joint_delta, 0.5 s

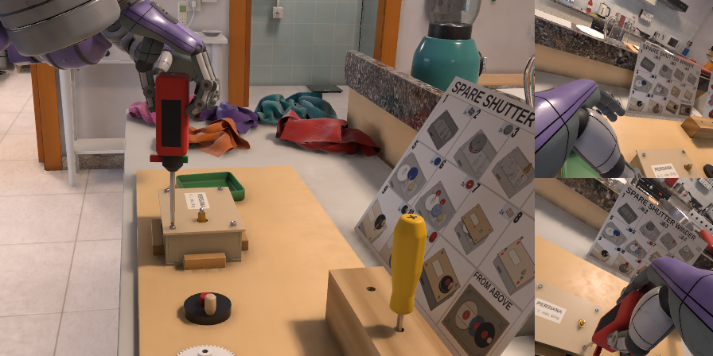R joints 141 31 -85 121 -104 99 -83, 462 -41 245, -3 1 -100, 99 -15 -3, 36, tips 15 20 124, 22 71 126, 4 71 125, -12 71 122. L joints 39 74 -1 114 109 -44 34, 494 231 198, 0 -84 -54, -100 0 -1, 85, tips 15 3 125, 21 -97 125, 4 -97 126, -13 -97 122. Torso joints 354. Base. Camera 414 -905 445, 19 92 -33, 98 -19 3

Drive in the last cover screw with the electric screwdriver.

R510498510489516508490485t503543483i498475492m500487496r501493499 L500500500500500500500499t500499500i500500501m500500500r500500500 B500500500
